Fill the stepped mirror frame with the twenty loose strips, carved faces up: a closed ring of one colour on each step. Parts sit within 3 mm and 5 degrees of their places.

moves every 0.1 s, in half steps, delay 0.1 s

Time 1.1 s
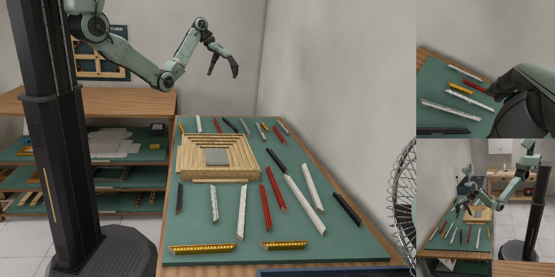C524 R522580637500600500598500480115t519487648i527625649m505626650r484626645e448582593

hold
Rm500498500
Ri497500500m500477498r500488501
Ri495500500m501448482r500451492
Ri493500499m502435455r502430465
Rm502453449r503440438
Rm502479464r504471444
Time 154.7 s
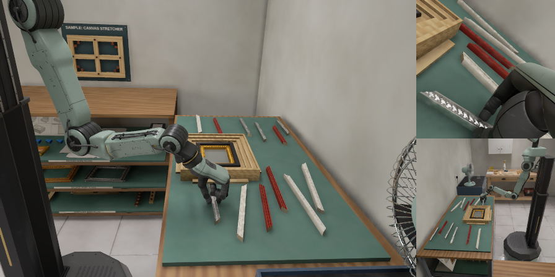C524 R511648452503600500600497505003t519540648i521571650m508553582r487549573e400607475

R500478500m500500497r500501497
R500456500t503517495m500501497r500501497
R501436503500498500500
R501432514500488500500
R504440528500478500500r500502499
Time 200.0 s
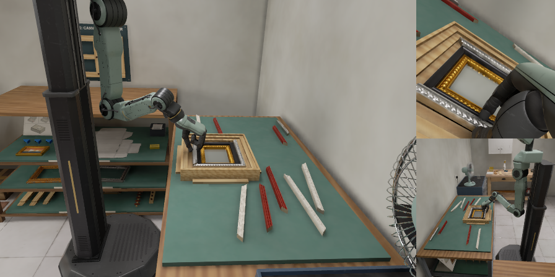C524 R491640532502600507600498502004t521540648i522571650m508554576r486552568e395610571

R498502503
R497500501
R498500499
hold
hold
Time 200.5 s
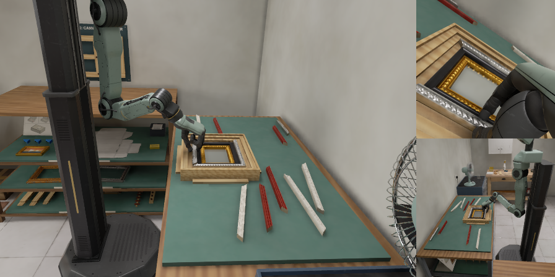C524 R491640532504600507600496502003t520540648i522571650m508554576r486552568e393610572

hold
Rt502509498i501491497
Rt500501500i500499500
Rt500499500i500501500
hold
Rt500500499i500501500
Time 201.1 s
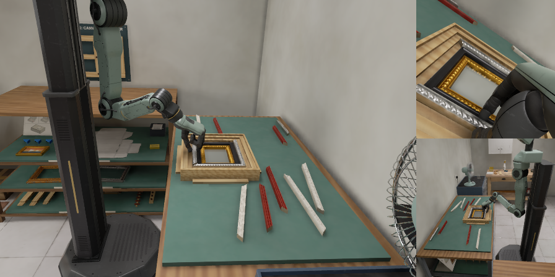C524 R491640532504600507600496502006t520538649i522573651m508554576r486552568e393610572

Rt500499500
Rt500497500i499504500
Rt500496500
Rt500498500m500499503r500499503
Rm500498503r500498504
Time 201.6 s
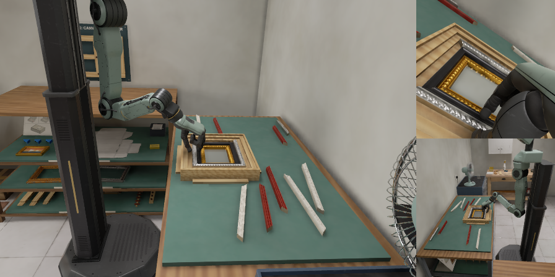C524 R491640532504600507600496502010t520536648i521577650m508554576r486552568e393610572

R498500499m500499503
R498496499t500498500m500500502
R500492500
R500488500
R500486500t500501500m500500503r501500503
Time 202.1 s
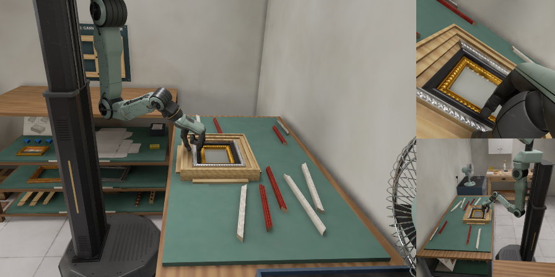C524 R491639532504600507600496502012t520534648i521577651m508553580r486550572e394610572

R500486500t500501500m500498505r501499505
R500490500m500498505r501499506
Rm500499504r500499505
hold
R500500500m499500503
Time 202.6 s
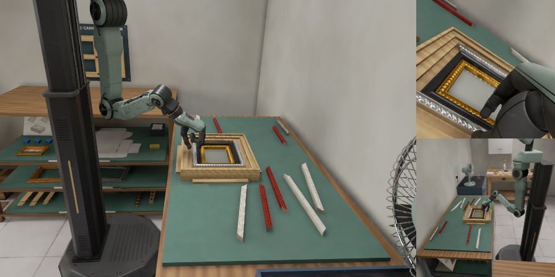C524 R491637532504600507600496502010t520535648i521577651m509551586r487548578e394610572

Rm499501502r500500501
R503492502m500501502
R509480508502500501500m500501502
R526466523
R552450541504500500500
R574444559504498500500
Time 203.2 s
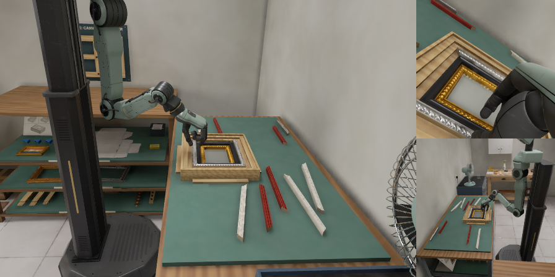C524 R493632534503600508600496502010t520535648i521577651m508552589r487548580e397610569

R589446573506498501500
R597446579507498500500
R597446579507498500500
R596446581507498500500
R598446582507500500500
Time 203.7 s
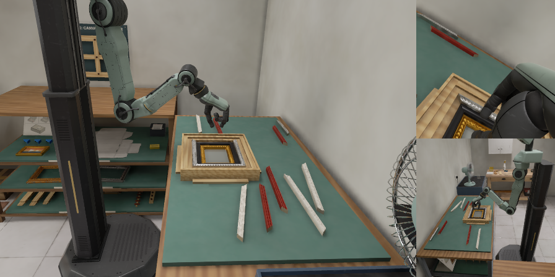C524 R517617554502599513600498503010t520535648i521577651m508552590r487548580e417609561

R599448580507500500500
R598448578508498498500
R597448579508498498500
R597448579507498500500
R597446579507498500500
